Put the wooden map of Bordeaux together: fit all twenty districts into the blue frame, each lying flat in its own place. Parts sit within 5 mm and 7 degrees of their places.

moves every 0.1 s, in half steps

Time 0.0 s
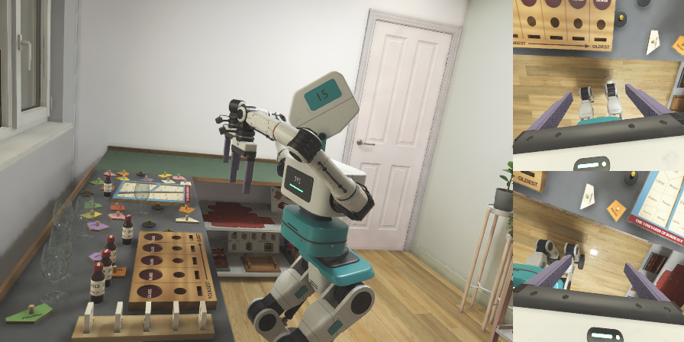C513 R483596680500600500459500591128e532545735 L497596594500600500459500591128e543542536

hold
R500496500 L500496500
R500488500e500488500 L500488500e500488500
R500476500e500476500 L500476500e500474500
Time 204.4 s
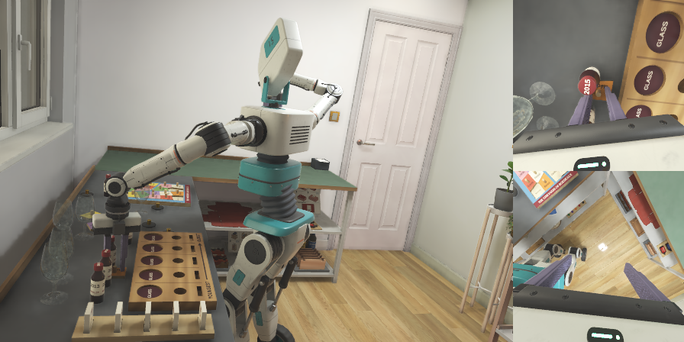C513 R525552758500600500552500585128e598501749 L413651516500600500588500548031e476543521

hold
hold
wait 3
L500498500
L500496498
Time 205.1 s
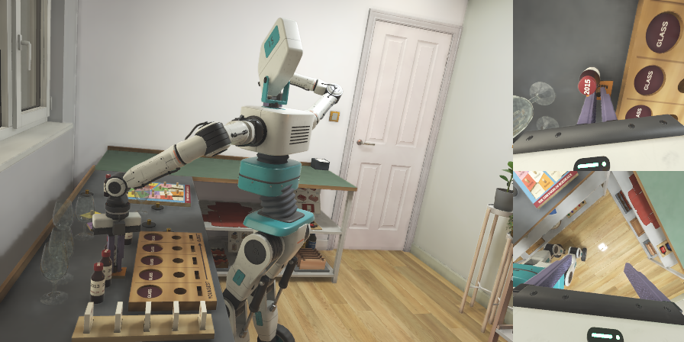C513 R525552758500600500552500585128e598501749 L413651516500600500588500548011e476543521

L502492494
L504486492
L504472494
L504460494
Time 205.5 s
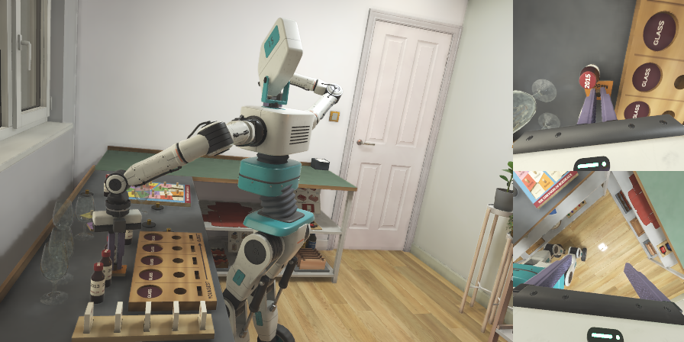C513 R525552758500600500552500585128e598501749 L414647515500600500588500548011e478542521

L510450497
L518446501
L536450506e552484495
L554458511500502500500e566486495
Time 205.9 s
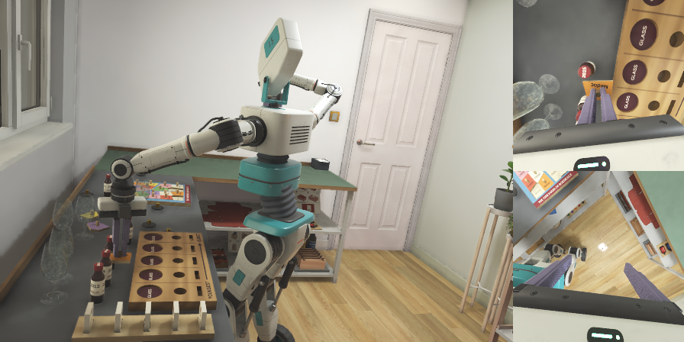C513 R525552758500600500552500585128e598501749 L418636515500600500588500548011e487538519

L559464519500504500500
L559466529500508500500
L543462550500516498500
L526458571502526498500
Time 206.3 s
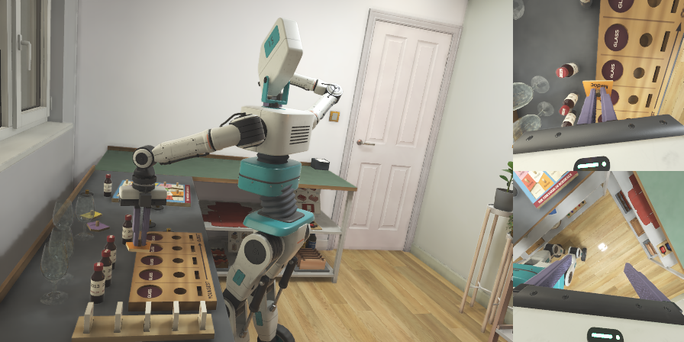C513 R525552758500600500552500585128e598501749 L430628522499600499591501542011e500533520

L511458589502534498500e512490503
L503458594502536498500e498498500
L502462584500532500500e492498500
L501470568502526500500
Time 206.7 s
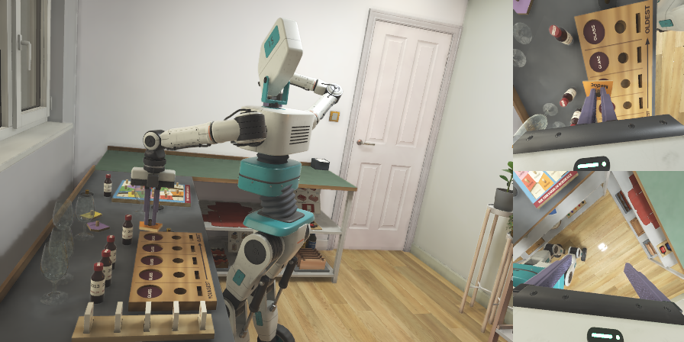C513 R525552758500600500552500585128e598501749 L432619541500600499598501518011e501532520

L502482544502516498500
L501492522502508498500
L500498508
hold
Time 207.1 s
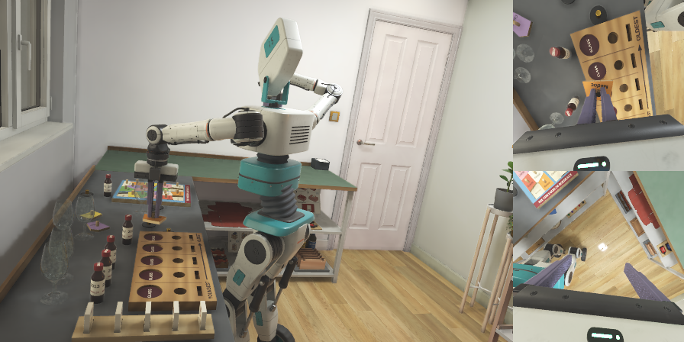C513 R525552758500600500552500585128e598501749 L432616547500600500600500509011e500531520

hold
hold
B500500496
B500500486
B500500472
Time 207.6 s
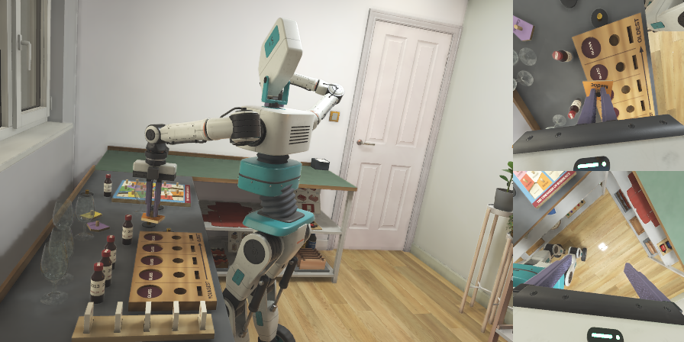C513 R528552758500600500555500584128e600501748 L429616550500600500600500507011e498531521

R502500500 L498498502 B500500458
L498498502500502500500 B500500446
R502500500 L500500502 B500500437
B500500431
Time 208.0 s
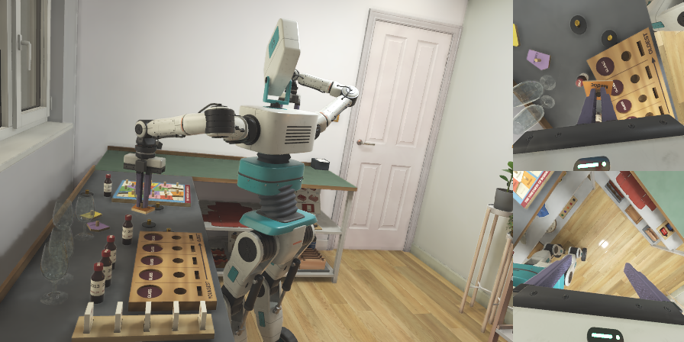C513 R549552758500600500568500573128e616502737 L415616570500600500599500489011e479531528

B500500428
B500500428
L500500500500500502500 B500500432
B500500439
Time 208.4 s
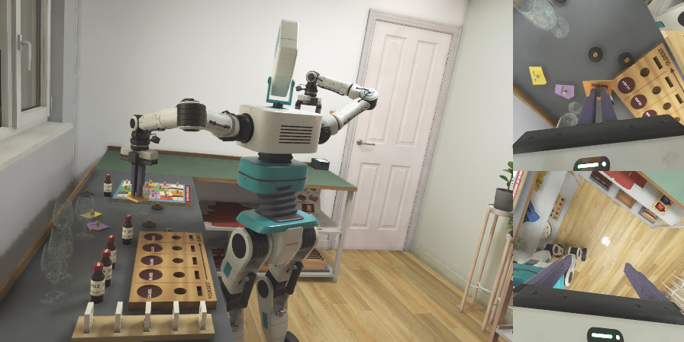C513 R573552752500600500582500557128e635502718 L403616598500600500595500468011e456531544

B500500448
B500500459
B500500473
L500500498 B500500488
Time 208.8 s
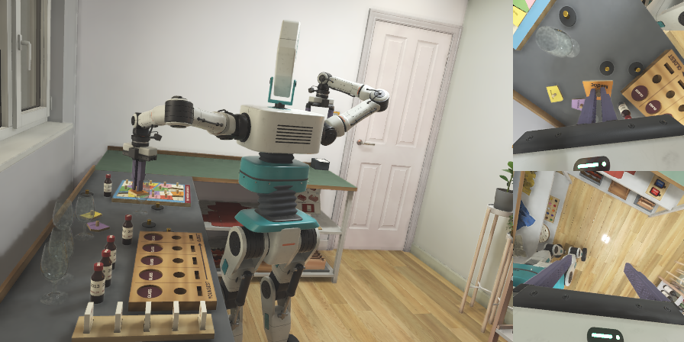C513 R585552748500600500588500548128e644502704 L399616613500600500591500458011e444531555

R498500502 L500500496
hold
hold
hold
L496502506500502500500
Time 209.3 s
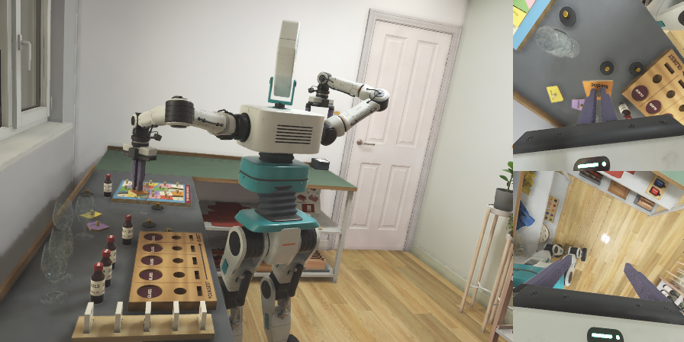C513 R585552748500600500588500548128e644501704 L399616612500600500591500458011e444531555

L487504513500504500500
L468510530500508500500
L449516549500512500500
L433522567500516500500
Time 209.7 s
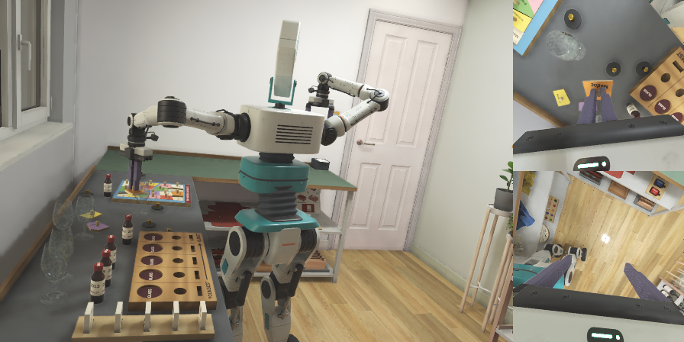C513 R585552748500600500588500548128e644501704 L392618618500600500588500453011e435533560

L424524574500520502500
L422522576500520502500e423536566
L424522576500520502500
L426524580500520502500
